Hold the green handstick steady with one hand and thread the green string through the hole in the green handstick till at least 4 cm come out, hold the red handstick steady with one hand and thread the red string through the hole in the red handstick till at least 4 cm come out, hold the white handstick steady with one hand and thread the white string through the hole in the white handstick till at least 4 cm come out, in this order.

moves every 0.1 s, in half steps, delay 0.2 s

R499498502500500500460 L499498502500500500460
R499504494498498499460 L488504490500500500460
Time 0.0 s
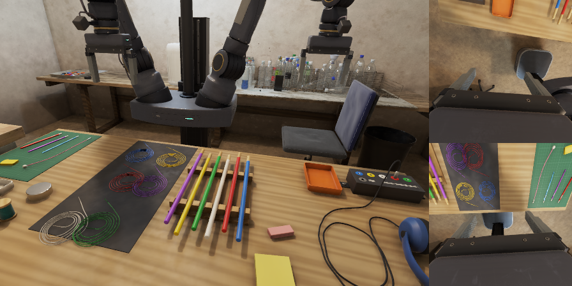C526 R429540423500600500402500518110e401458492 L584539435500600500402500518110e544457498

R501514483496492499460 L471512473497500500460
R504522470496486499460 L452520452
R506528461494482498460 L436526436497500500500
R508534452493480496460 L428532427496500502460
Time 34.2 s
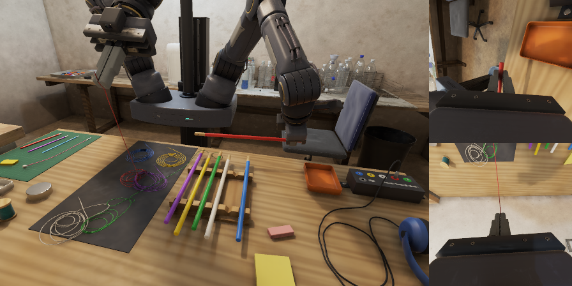C526 R454525347483568429598506482000e419485453 L560577405524580555491558419009e535486438

R499498502
hold
hold
hold
hold
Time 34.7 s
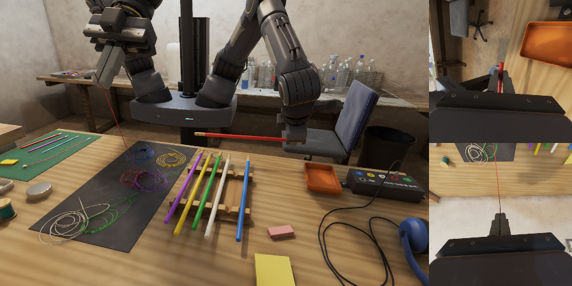C526 R454525347483568429598506482001e419485453 L560577405524580555491558419009e535486438

R497494503497500500500
R499480502492500501500
R499464502487500503500
R499454502483500504500
R497452500483500504500
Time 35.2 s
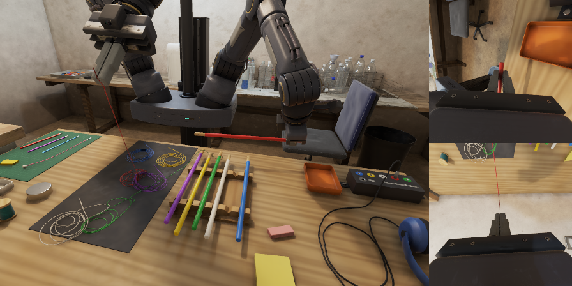C526 R454522347482565426598505481000e419484454 L560577405524580555491558419009e535486438

R497456500483500504500
R497468500487500503500
R499480502
R497490503497500500500
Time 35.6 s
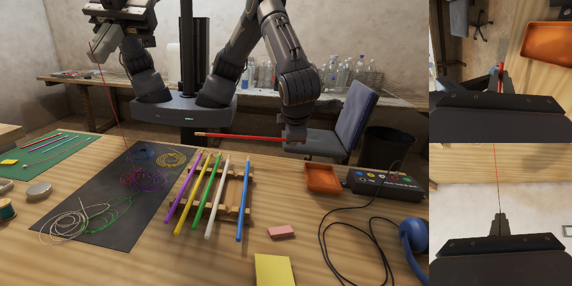C526 R454514347480556419598506481000e419481457 L560577405524580555491558419009e535486438

hold
hold
hold
hold
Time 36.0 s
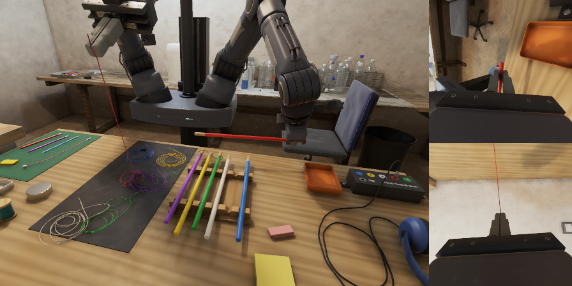C526 R454512346480554418598506481001e419480458 L560577405524580555491558419009e535486438

hold
hold
hold
hold
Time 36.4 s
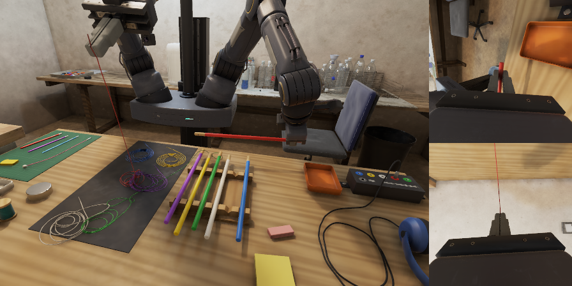C526 R454512346480554418598506481001e419480458 L560577405524580555491558419009e535486438

hold
hold
hold
hold
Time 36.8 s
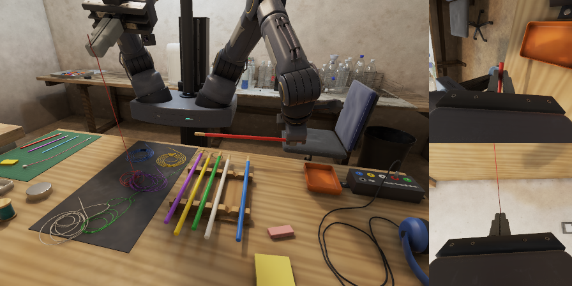C526 R454512346480554418598506481000e419480458 L560577405524580555491558419009e535486438

R505514522508500499500
R511530546518498497500e487498503
R519542568526498493500e483494504
R521550578532500493500e485494506
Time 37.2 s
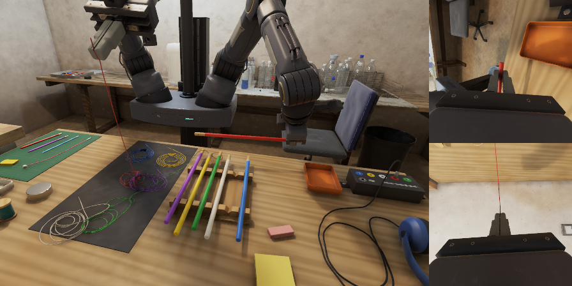C526 R455514349481557420598507481001e419479458 L560577405524580555491558419009e535486438

R525558586538500492500
R525560586538498492500
R526560587539498491500
R525556586538500492500
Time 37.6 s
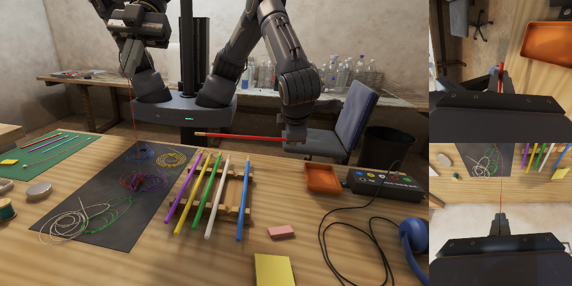C526 R460525365485575436598506483001e416478460 L560577405524580555491558419009e535486438

R526558587539500494500
R525558586539498494500
R526558584539498491500
R523558585539500491500
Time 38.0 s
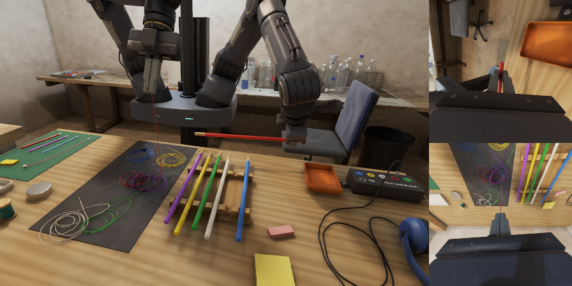C526 R466538382489590458599505486001e414478460 L560577405524580555491558419009e535486438

R525560586539500491500e492526478
R525558586538498492500
R526558587538498492500
R528558588538498492500
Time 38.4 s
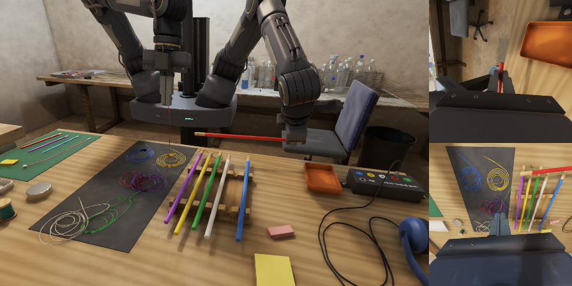C526 R471550400495599484599503487001e413481457 L560577405524580555491558419009e535486438

R528562588539500494500
R530562585538500492500
R544560573529500493500
R554554550519500495500
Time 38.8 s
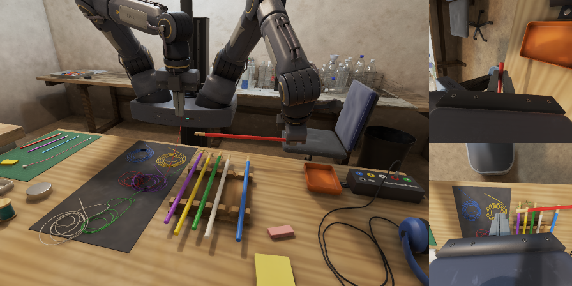C526 R477563418500599512599502489001e412486453 L560577405524580555491558419009e535486438

R558544525
R551532501504500498500
R533514483
R513504475
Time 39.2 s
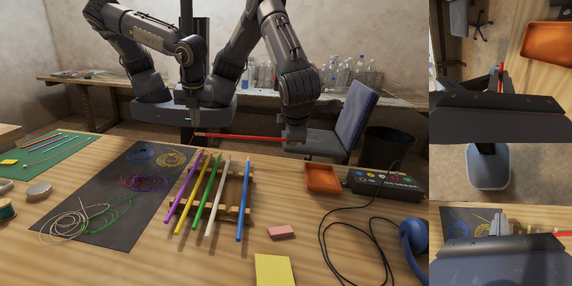C526 R488574426502597524599500489001e419494447 L560577405524580555491558419009e535486438

R503498481
hold
hold
hold
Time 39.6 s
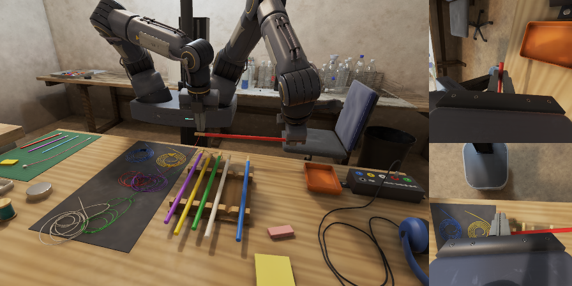C526 R492575422503597525599500489001e424498446 L560577405524580555491558419009e535486438

hold
hold
hold
R496496499506500499500
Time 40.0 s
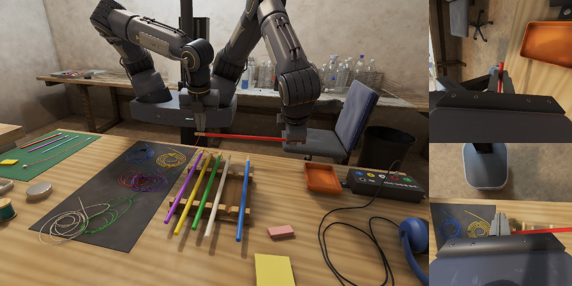C526 R492575422503597524599500489001e424498446 L560577405524580555491558419009e535486438

R497494495510500498500
R496496492510500498500
R497496495508500499500
R497498497
